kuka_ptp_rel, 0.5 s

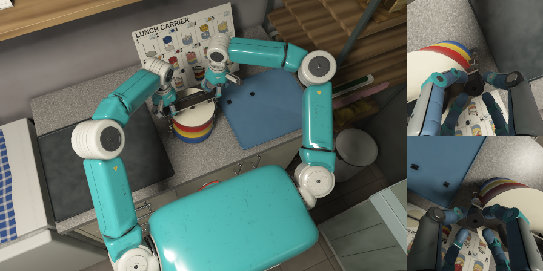R joints 113 51 -93 87 118 -85 -21, 486 -162 221, 0 0 -100, 24 97 0, 34, tips 0 -23 123, 23 0 123, 0 24 123, -23 0 123. L joints 132 26 -120 74 -35 71 160, 479 33 213, 0 0 -100, -34 94 0, 34, tips 0 23 123, 23 0 123, 0 -24 123, -23 0 124. Torso joints 468. Base. Camera -93 126 1156, 40 -17 -90, -38 -93 0

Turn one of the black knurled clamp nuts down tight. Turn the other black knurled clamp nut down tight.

R: PTP_REL {A1 -4.32, A2 -0.04, A3 7.07, A4 0.38, A5 -4.35, A6 -3.79, A7 -56.11}
R: GRIP(33.4)
L: PTP_REL {A1 0.06, A2 0.08, A3 0.01, A4 0.06, A5 0.01, A6 0.03, A7 -0.01}
L: GRIP(34.0)
